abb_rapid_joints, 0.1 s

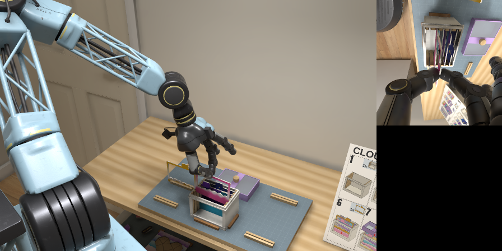R joints -83 50 -75 135 -121 -34 129, 532 109 1008, 22 -25 -94, 93 33 13, 0, tips 0 -10 175, 30 98 175, 0 8 178, -30 98 175. Torso joints 575. Base. Camera -124 -613 1767, 54 66 -53, 76 -65 -4
MoveAbsJ [-83.5,49.6,-74.9,134.6,-120.6,-34.4,129.0], vmax, fine, tool0;
g_MoveTo 0.0;
Set_thumb [0.0,-10.4,175.0];
Set_index [30.3,98.4,175.3];
Set_middle [0.0,8.4,177.6];
Set_ring [-30.3,98.4,175.3];
Set_torso [574.7];
Set_base [0.0,0.0,0.0];

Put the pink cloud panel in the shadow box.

MoveAbsJ [-83.6,52.3,-72.6,134.6,-118.6,-32.5,129.7], vmax, fine, tool0;
Set_thumb [0.0,10.2,164.2];
Set_index [30.3,99.2,174.8];
Set_middle [0.0,-24.5,158.6];
Set_ring [-30.3,99.2,174.8];
Set_base [0.1,0.0,0.0];
